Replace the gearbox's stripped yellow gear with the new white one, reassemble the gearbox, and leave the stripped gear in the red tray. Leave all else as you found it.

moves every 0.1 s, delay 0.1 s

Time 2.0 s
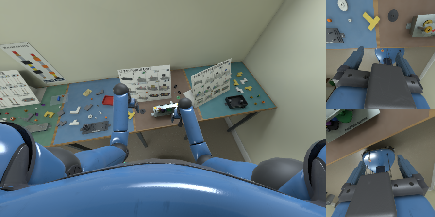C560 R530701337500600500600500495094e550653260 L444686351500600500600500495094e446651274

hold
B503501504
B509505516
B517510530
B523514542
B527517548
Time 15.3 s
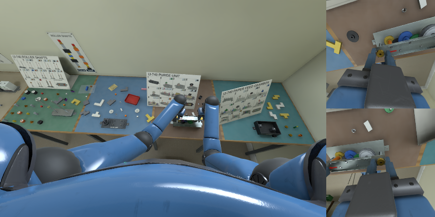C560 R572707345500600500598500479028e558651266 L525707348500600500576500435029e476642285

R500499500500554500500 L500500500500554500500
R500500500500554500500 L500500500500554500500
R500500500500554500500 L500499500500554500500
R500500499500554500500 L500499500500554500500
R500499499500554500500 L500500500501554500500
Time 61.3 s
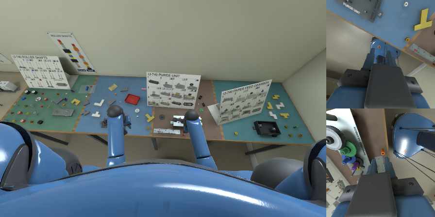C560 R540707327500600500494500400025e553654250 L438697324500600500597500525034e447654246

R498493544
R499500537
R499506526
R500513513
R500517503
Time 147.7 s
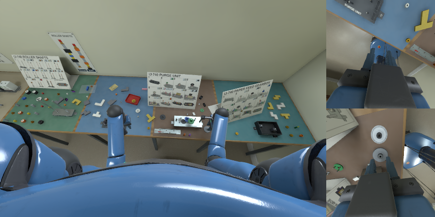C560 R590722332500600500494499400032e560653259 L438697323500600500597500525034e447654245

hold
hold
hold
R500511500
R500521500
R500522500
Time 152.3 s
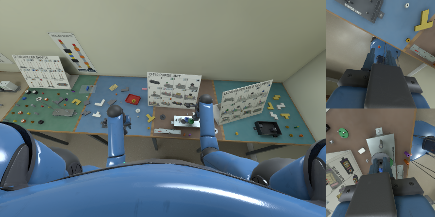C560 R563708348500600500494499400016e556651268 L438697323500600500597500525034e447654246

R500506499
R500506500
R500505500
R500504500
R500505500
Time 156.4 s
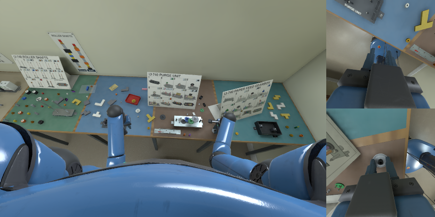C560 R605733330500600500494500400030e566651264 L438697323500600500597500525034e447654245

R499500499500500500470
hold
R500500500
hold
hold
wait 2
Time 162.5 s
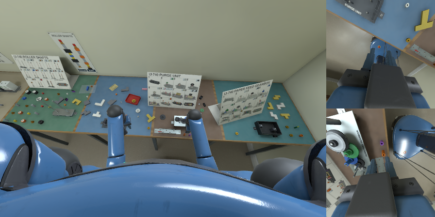C560 R543711323500600500494500400028e554654244 L438697323500600500597500525034e447654246

R499514498
hold
R500500500
hold
R500501500
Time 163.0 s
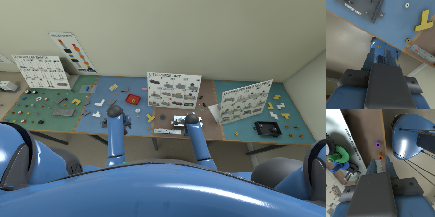C560 R542719321500600499494499400028e554654242 L438697323500600500597500525034e447654246

R500507500
R499514500
R499516500
R500514500
R500513500
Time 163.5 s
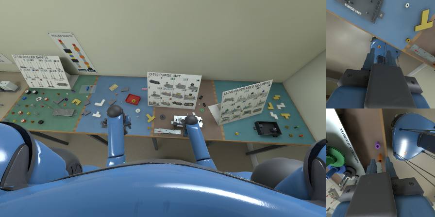C560 R542724321500600499494499400028e554654243 L438697323500600500597500525034e447654245

R500511500
R500506500
R500502500
hold
R500500499500500500472
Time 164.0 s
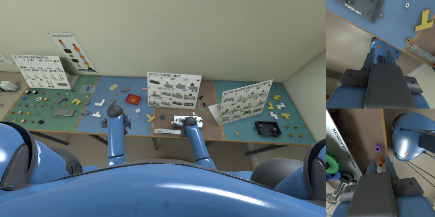C560 R542728321500600500494500400028e554654244 L438697323500600500597500525034e447654246

hold
hold
hold
hold
hold
hold
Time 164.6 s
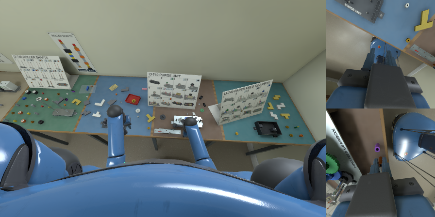C560 R542728321500600500494500400012e554654243 L438697323500600500597500525034e447654246

hold
R500492500
R500484500
R500477500
R500471501
R499461505
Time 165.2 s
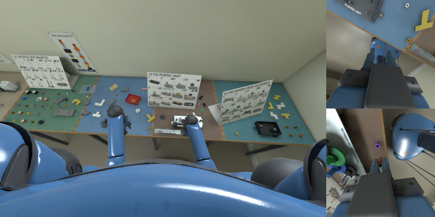C560 R542719321500600500494500400012e554654242 L438697323500600500597500525034e447654246

R498454510
R495458522
R492468534
R489481545
R488494549
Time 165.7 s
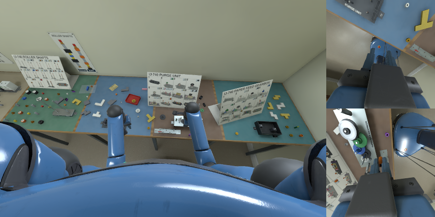C560 R539700333500600500494500400012e553654253 L438697324500600500597500525034e447654246

R490502542
R494505530
R497505515
R499505503
hold
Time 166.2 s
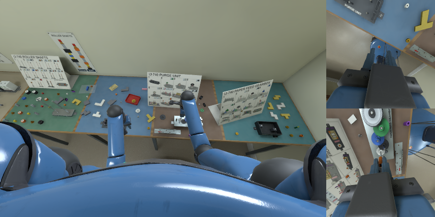C560 R535702349500600499494499400012e549650271 L438697323500600500597500525034e447654245

hold
hold
hold
R500502500
R500504500
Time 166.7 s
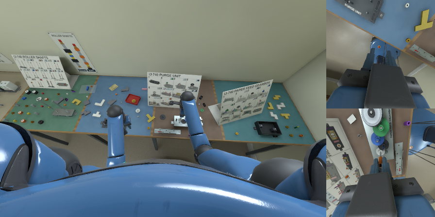C560 R535702349500600500494500400012e549650271 L438697323500600500597500525034e447654245

R500505499
R500504500
R500505500
R500506500
R500505500
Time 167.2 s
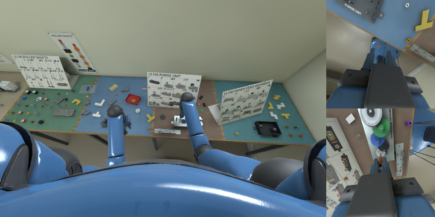C560 R535705349500600499494499400012e549650271 L438697323500600500597500525034e447654246

R500505500
R500505500
R500505500
R500505500
R500505500
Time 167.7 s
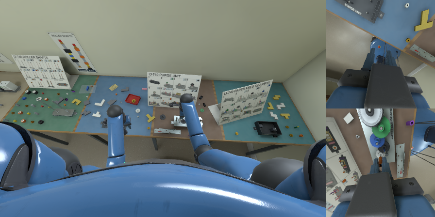C560 R535708349500600499494499400012e549650271 L438697323500600500597500525034e447654246

R500505500
R500505500
R500505500
R500505500
R500505500
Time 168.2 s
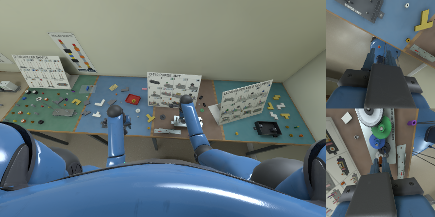C560 R535711349500600499494499400012e549650271 L438697323500600500597500525034e447654246

R500506500
R500506500
R500504500500500500513
hold
hold
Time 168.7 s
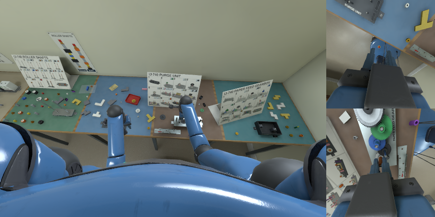C560 R535714349500600500494500400013e549650271 L438697323500600500597500525034e447654246

hold
hold
hold
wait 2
R500493500
R500485500
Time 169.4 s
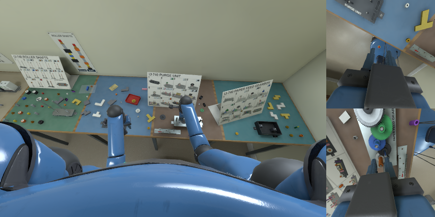C560 R535714349500600499494499400025e549650271 L438697323500600500597500525034e447654246

R500481500
R501481498500500500503
R505485491
R511491482
R517496470
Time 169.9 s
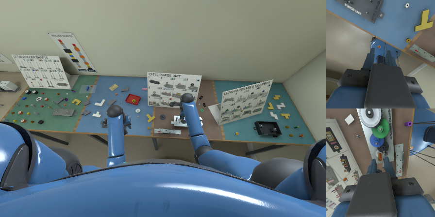C560 R537705346500600500494500400028e551651266 L438697323500600500597500525034e447654245

R522500461
R525505458
R524510460
R520521467
R515531475
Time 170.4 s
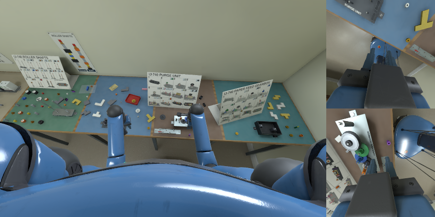C560 R549707326500600500494500400028e554654245 L438697323500600500597500525034e447654246

R508531485
R503526494
R501515498
hold
hold
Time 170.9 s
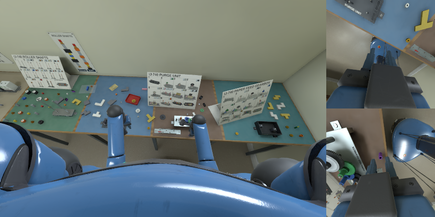C560 R552720320500600499494499400028e554654240 L438697323500600500597500525034e447654245

hold
hold
R500510500
R500520500
R500522500
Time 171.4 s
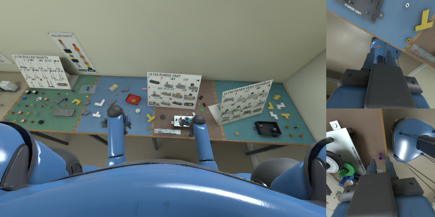C560 R552723320500600499494499400028e554654241 L438697323500600500597500525034e447654246

R500518500
R500510500
hold
hold
R500499500500500500472
hold
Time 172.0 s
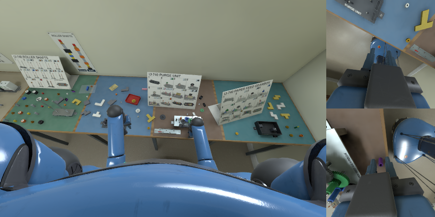C560 R552730320500600499494499400028e554654242 L438697323500600500597500525034e447654246

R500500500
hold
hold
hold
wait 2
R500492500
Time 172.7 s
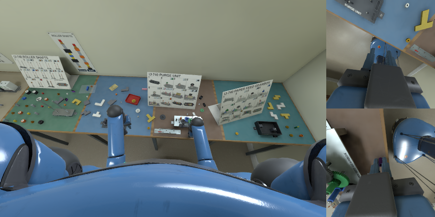C560 R552730320500600499494499400012e554654242 L438697323500600500597500525034e447654246

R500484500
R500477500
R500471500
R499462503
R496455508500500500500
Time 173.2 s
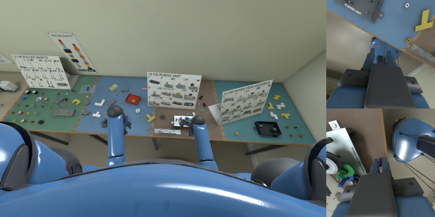C560 R552718320500600500494500400013e554654241 L438697323500600500597500525034e447654246

R491458518
R487467528
R483481539
R480494544
R483501538
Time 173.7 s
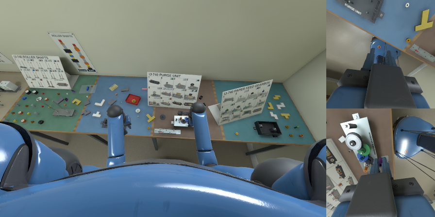C560 R547701333500600500494500400012e553654254 L438697323500600500597500525034e447654246

R488505526
R494506513
R499505503
R500503499
hold
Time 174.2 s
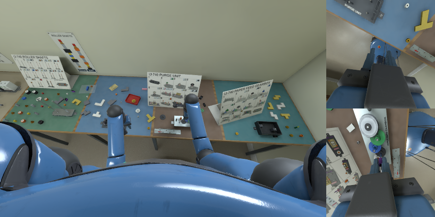C560 R541703345500600500494500400012e551651266 L438697323500600500597500525034e447654246

hold
hold
hold
R500502500
R501504500
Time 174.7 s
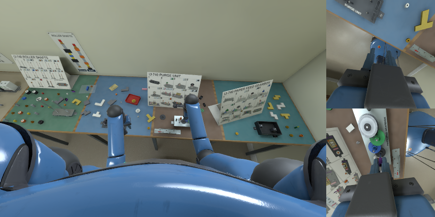C560 R541704345500600500494500400012e551651266 L438697323500600500597500525034e447654245

R501505500
R500505500
R500505500
R500506500
R500506500
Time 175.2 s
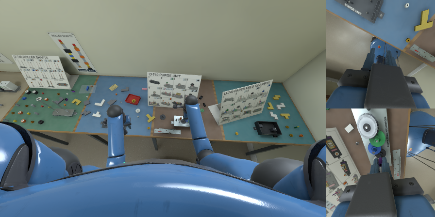C560 R541707345500600500494500400012e551652266 L438697323500600500597500525034e447654246

R500505500
R500505500
R500505500
R500505500
R500505500
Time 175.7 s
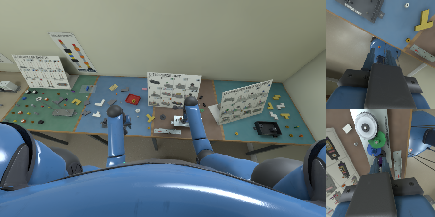C560 R541710345500600500494500400012e551652266 L438697323500600500597500525034e447654246

R500505500
R500505500
R500505500
R500505500500500500513
R500503500
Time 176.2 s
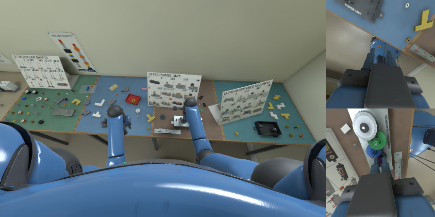C560 R541713345500600500494500400012e551652266 L438697323500600500597500525034e447654246

hold
hold
hold
hold
hold
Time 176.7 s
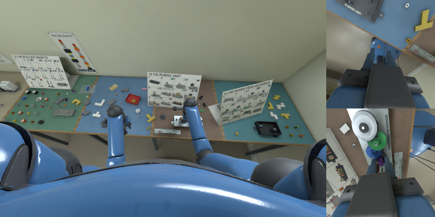C560 R541713345500600500494500400025e551652266 L438697323500600500597500525034e447654245

R500500499
hold
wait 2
R500493500
R500486500
R500482500
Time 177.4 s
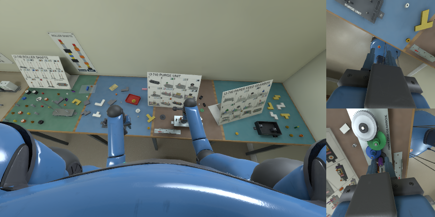C560 R541711345500600500494500400025e551652266 L438697323500600500597500525034e447654245

R498482499500500500527
R490486495
R480492490
R469496484
R459499479
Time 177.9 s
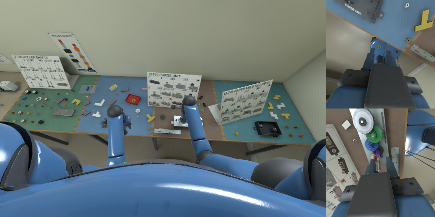C560 R537704343500600500494500400039e550652264 L438697323500600500597500525034e447654245

R455504477
R456509478
R463521481
R472531485
R484532491
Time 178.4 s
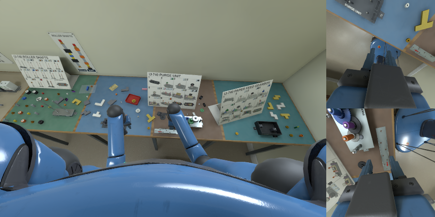C560 R513711331501600500494500400052e547653259 L438697323500600500597500525034e447654246

R493527496
R498516499
hold
hold
hold
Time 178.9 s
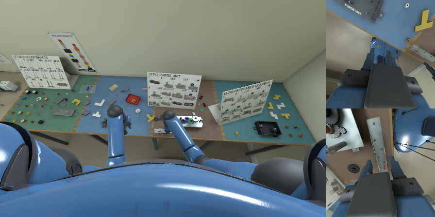C560 R509721329500600500494500400052e546653259 L438697323500600500597500525034e447654245

R500509500
R499518500
R499521500
R500521500
R500518500
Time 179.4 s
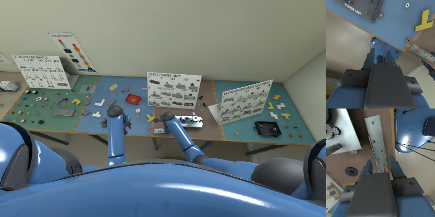C560 R509728329500600500494500400052e545652260 L438697323500600500597500525034e447654245

R500513500
R500506500
hold
hold
R500500499500500500460
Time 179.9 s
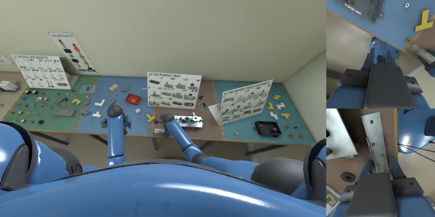C560 R509733329500600500494500400052e545652261 L438697323500600500597500525034e447654246

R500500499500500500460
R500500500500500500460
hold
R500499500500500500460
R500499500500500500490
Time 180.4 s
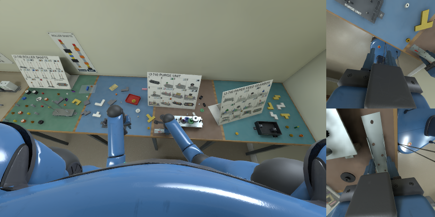C560 R509733329500600500494500400036e545652261 L438697323500600500597500525034e447654246

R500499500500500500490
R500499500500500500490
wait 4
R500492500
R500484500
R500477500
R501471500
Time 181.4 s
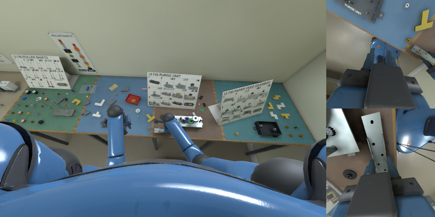C560 R509727329500600500494500400036e546653259 L438697323500600500597500525034e447654245

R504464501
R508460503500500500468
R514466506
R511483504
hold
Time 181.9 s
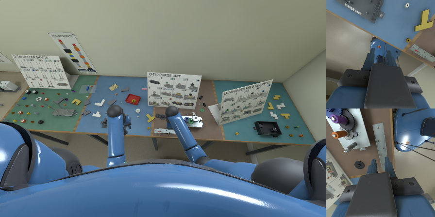C560 R514710331500600500494500400010e547653258 L438697323500600500597500525034e447654246

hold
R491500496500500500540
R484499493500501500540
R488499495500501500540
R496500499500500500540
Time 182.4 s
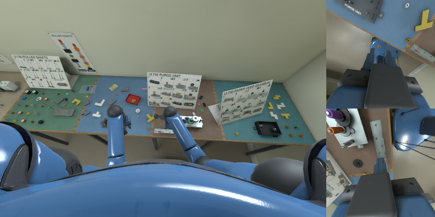C560 R509710329500600500493500400009e547653258 L438697323500600500597500525034e447654246

R500500500500500500540
R501500500500500500529
hold
R500500500
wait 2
R500511500
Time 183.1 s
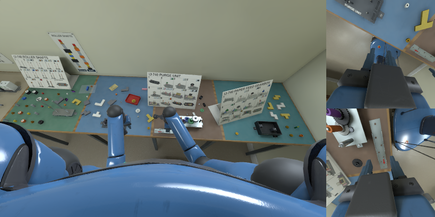C560 R509710329500600500493500400052e547653258 L438697323500600500597500525034e447654246

R500523500
R500529500
R500531500
R500531500
R500528500
